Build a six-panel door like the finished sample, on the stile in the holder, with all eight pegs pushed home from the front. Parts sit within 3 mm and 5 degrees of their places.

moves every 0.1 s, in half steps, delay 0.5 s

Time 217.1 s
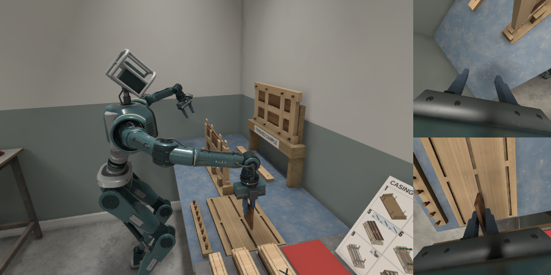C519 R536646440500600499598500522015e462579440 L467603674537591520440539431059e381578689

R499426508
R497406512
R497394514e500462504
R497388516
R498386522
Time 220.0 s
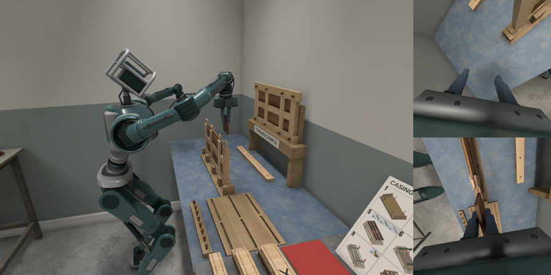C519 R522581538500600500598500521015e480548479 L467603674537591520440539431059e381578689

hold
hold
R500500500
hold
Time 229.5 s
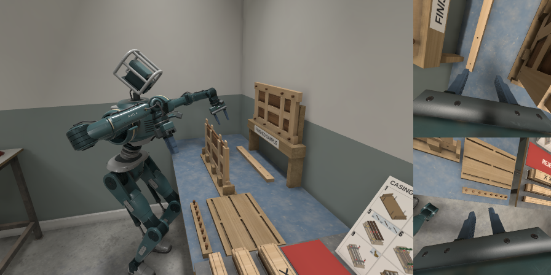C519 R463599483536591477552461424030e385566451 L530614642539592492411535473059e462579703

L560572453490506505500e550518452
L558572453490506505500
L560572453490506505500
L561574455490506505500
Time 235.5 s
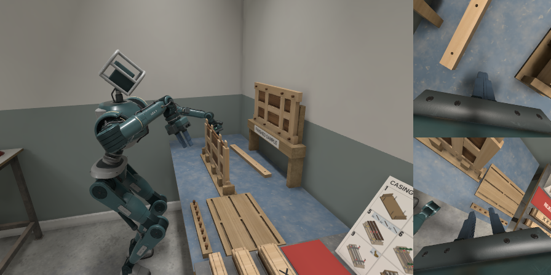C519 R477598506542591494579461453030e421566444 L514657671536592484422521441000e418594689

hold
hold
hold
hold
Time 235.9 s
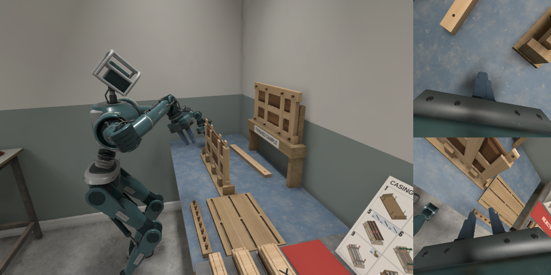C519 R479598512542591499584460462030e428566445 L499657680538592488429521433000e404594688

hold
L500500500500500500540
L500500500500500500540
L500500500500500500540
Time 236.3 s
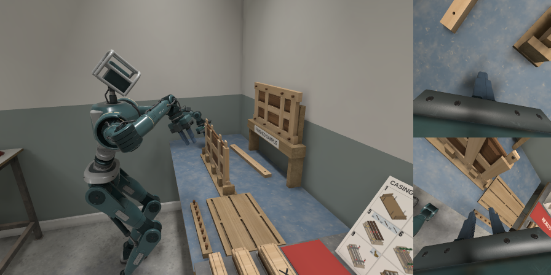C519 R479599512542591499584461462030e428566445 L499657680538592488429521433000e405594688

L500500500500500500540
L500500500500500500540
L500500500500500500539
hold
hold
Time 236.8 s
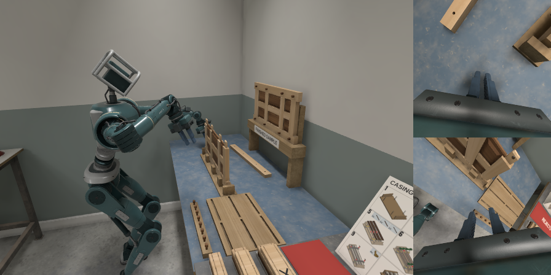C519 R479599512542591499584461462030e428566445 L499657680538592488429521433019e405594688

hold
hold
hold
hold
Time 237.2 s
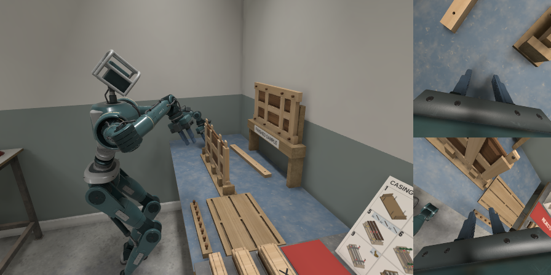C519 R479599512542591499584461462030e428566445 L499657680538592488429521433055e405594688

B500501497
B501505490
B502510478
B503516466
B503521455
B504526446
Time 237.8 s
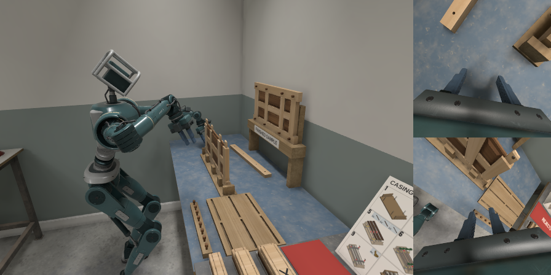C519 R479599512542591499584461462030e428566445 L499657680538592488429521433067e405594688

B505529438
B506532431
B507534425
B507536422
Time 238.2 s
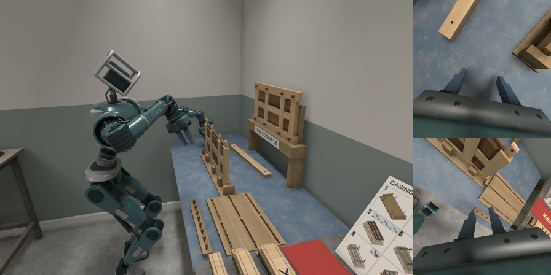C519 R475599508542591496580461456030e417566446 L507657675537592485424521439067e416594690

B508538419
B508538419
B507537420
B507535424
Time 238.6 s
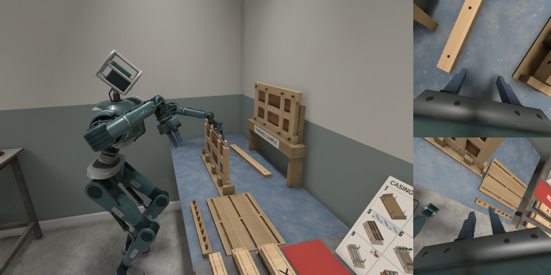C519 R462599502540591488571461441030e392566451 L525657659533592479414521454067e439594691

B506533429
B506529436
B505526444
B504521453
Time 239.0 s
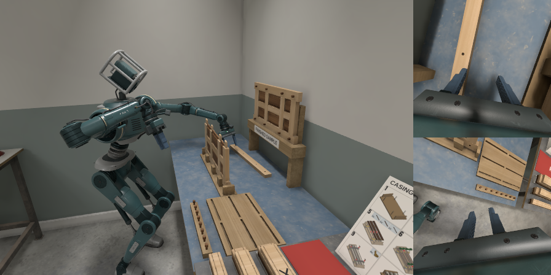C519 R446598497537591479555461427030e366566464 L544657635527592472405521475067e468594686

B502517464
B502512475
B501506486
hold
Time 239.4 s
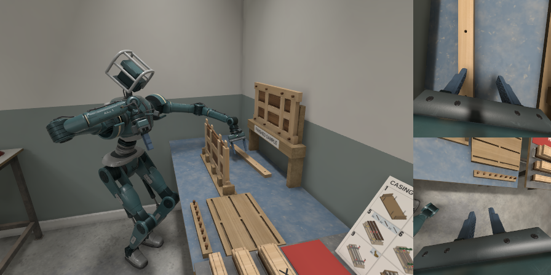C519 R429598496531591471538461416030e347566479 L555657609520592466402521497067e489594677

hold
hold
hold
hold
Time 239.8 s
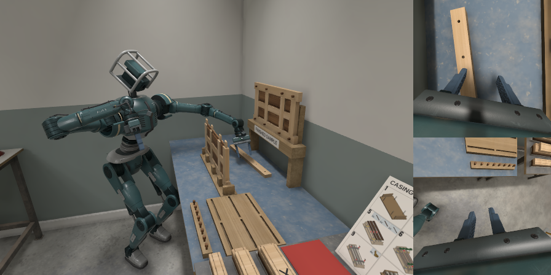C519 R424598496529591469531460414030e340566486 L558657599518592465402521504067e498594672

hold
L500500524498492504500
L498500550499482510500
L498498576497474516500
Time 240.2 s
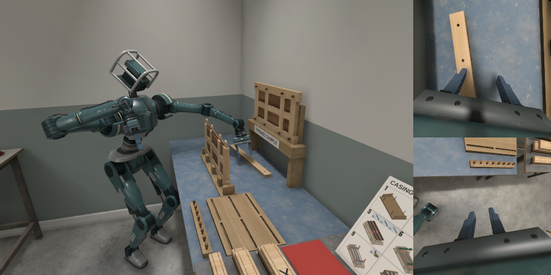C519 R423599496528591469531461413030e339566486 L558657599518592465402521505067e498594672

L497498591498470520500
L500500600498466520500
L502502596497468518500
L516512573499476514500
